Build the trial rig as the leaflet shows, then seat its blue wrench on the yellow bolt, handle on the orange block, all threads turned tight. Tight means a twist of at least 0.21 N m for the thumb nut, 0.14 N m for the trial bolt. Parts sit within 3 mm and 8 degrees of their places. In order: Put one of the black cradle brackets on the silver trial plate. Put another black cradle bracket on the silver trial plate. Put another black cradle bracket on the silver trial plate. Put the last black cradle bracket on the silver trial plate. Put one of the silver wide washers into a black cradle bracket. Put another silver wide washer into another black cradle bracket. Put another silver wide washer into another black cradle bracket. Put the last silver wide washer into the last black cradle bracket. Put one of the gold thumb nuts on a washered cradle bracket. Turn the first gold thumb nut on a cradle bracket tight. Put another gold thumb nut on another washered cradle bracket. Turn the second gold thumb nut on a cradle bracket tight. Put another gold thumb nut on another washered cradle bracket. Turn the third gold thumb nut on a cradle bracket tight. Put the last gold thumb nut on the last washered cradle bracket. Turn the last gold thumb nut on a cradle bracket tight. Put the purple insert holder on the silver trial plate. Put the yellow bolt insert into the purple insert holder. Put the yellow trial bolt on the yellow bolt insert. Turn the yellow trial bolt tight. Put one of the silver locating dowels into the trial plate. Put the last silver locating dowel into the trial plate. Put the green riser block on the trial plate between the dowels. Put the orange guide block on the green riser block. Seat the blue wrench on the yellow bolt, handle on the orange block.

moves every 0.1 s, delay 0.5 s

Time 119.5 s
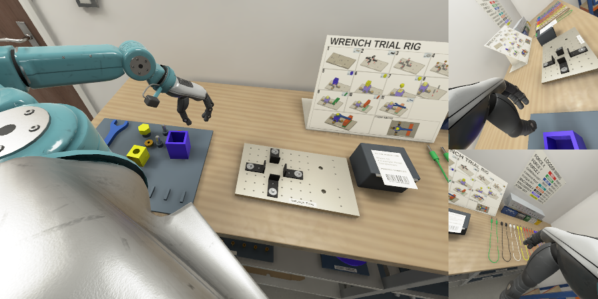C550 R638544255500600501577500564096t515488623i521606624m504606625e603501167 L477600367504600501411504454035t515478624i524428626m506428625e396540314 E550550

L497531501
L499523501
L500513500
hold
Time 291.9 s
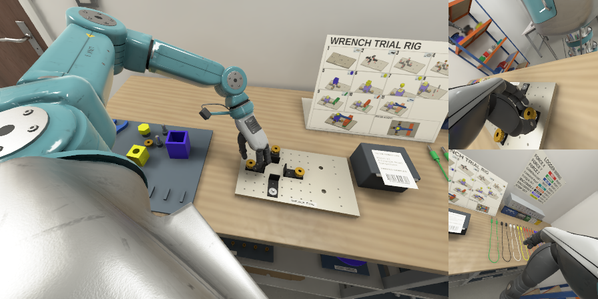C550 R638543255500600501577500564096t515488623i521606624m504606625e603501167 L520617339503600497421504561032t515477624i523430625m506430625e436540348 E550550

L500500499500480500500
L500500500500479500500
L500500500500477500500
L500500500500474500500
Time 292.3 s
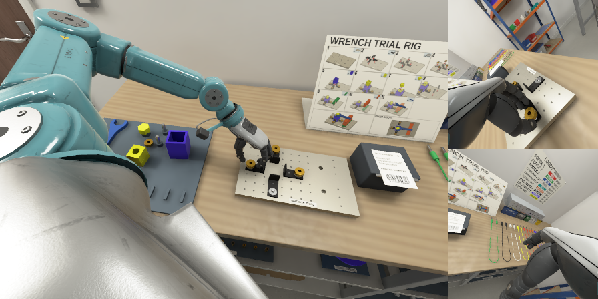C550 R638543255500600501577500564096t515488623i521606624m504606625e603501167 L520617339505600499403505522032t515477624i523430625m506430625e430540345 E550550

L500500500500470500500
L501500500501463499500
L501499500501457499500
L501499500500451499500
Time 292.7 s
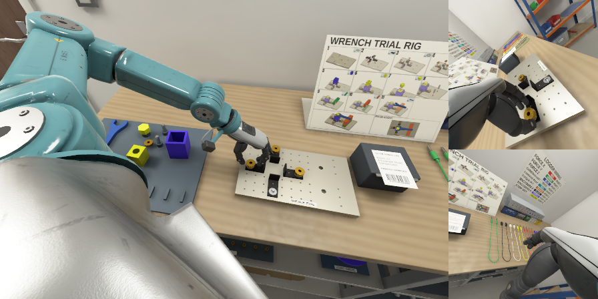C550 R638543255500600501577500564096t515488623i521606624m504606625e603501167 L520617338504600500400504492032t515477624i523430625m506430625e428541344 E550550

L501500500500447500500e557512515
L501503500500444500500e568513512
L501505500501444501500
L500506499501454502500e552516500
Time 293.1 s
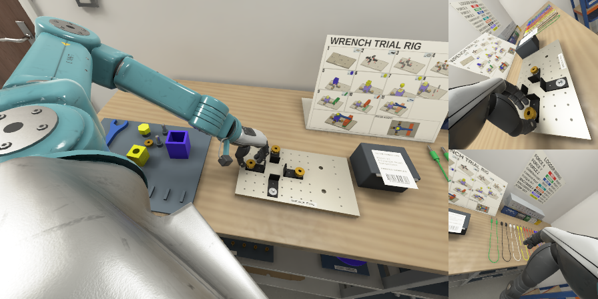C550 R638543255500600501577500564096t515488623i521606624m504606625e603501167 L520617338504600502416504447032t515477624i523430625m506430625e434544346 E550550

L500505499500467501500e535511497
L499504500500482501500
L499502500500493501500
hold
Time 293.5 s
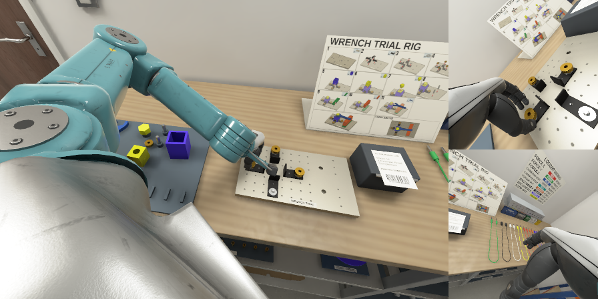C550 R638544255500600501577500564096t515488623i521606624m504606625e603501167 L520618339503600504478504403032t515477624i523430625m506430625e458551351 E550550

hold
L500501499500502500500t500497500i500501500m500502500
L500501499500503500500t500495500i500507500m500504500
L500500500500504500500i500504500m500504500
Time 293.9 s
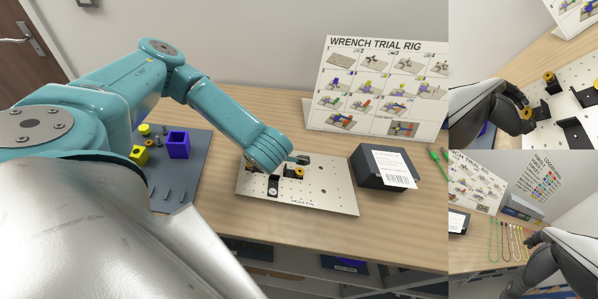C550 R638544255500600501577500564096t515488623i521606624m504606625e603501167 L520619339499600505519505402032t515477624i523430625m506430625e468554350 E550550

L500500500500504500500t500496500i500504500m500504500
L500500500500504500500t500501500i500499500m500504500
L500500500500505500500t500499500i501500500m500499500
L500500500500511500500t500490497i500505499m500503498
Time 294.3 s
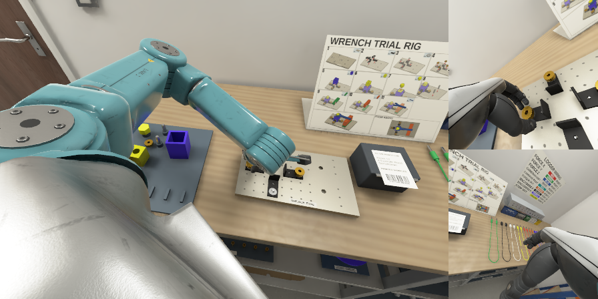C550 R638543255500600501577500564096t515488623i521606624m504606625e603501167 L520619338500600505518505402030t516475624i523430625m506431625e467554350 E550550

L500500500500520500500t501481495i499508498m500507497
L500500501500535500500t500489497i499505499m500505498
L499500502500549500500t500488497i499505499m500506499e447482498
L499500501500555500500t501485496i499506499m500507498
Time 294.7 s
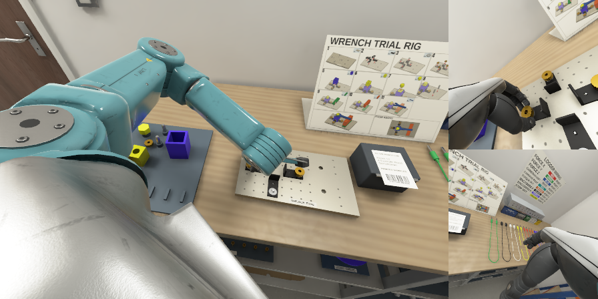C550 R638543255500600501577500564096t515488623i521606624m504606625e603501167 L520619338500600505512505401024t516473625i524433625m506435625e466553351 E550550

L500500501500555500500t501482495i499507498
L500500501500551500500t501480493i499508497m499508496
L500500501499546500500t501477492i499509497m499509496
L500500501499539499500i498510497m499510496
